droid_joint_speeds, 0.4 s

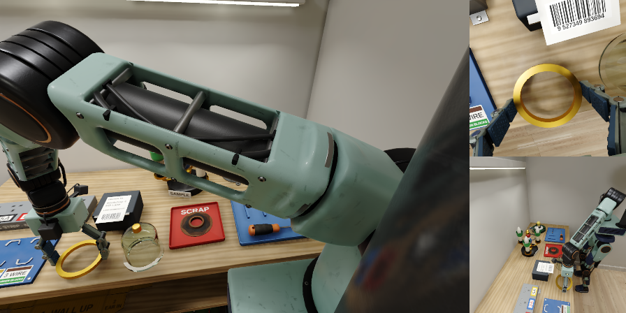R joints -72 69 -22 67 29 48 43, 339 537 35, 0 0 -100, 2 -100 0, 112. Torso joints 454. Base. Camera -87 187 580, 85 -13 -51, -14 -99 2

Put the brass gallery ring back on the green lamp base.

[-0.14, -0.51, -0.14, 0.42, -0.03, 0.13, -0.06, 0.22, -0.004, 0.000, 0.000, 0.000]
